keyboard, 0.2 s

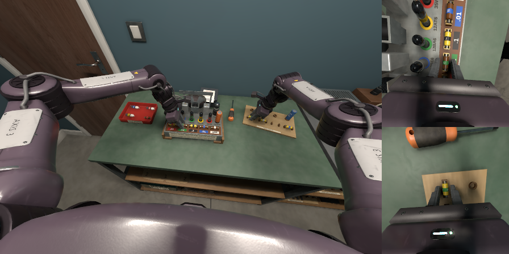R 370 579 514, -19 96 18, 37 -11 93, 25. L -46 524 413, 34 94 -4, -10 0 -99, 27. Base. Camera 608, 0 80 60, 100 0 0

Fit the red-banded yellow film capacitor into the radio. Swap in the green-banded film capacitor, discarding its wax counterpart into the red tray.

R> w1 x25 L> x27
